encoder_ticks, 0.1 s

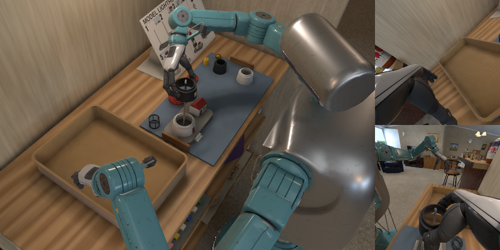R joints 98 21 -78 67 131 -83 -22, 483 -24 237, -57 9 -82, 17 99 0, 69, tips 15 6 124, 21 89 125, 4 90 125. L joints 11 82 24 121 78 -83 28, 443 422 247, 0 0 -100, -100 0 0, 96, tips 15 12 123, 21 -106 124, 4 -106 125. Torso joints 251. Base. Camera 85 647 975, 32 -56 -77, -84 -53 4
3165,2287,1156,2809,3535,1100,1800,69,15,6,124,21,89,125,4,90,125,2178,2979,2318,3426,2935,1102,2363,96,15,12,123,21,-106,124,4,-106,125,251,0,0,2048

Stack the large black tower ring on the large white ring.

3117,2294,1137,2819,3514,1137,1764,54,16,24,123,20,76,125,4,83,125,2178,2979,2318,3426,2935,1102,2363,96,15,12,123,21,-106,124,4,-106,125,252,0,0,2048
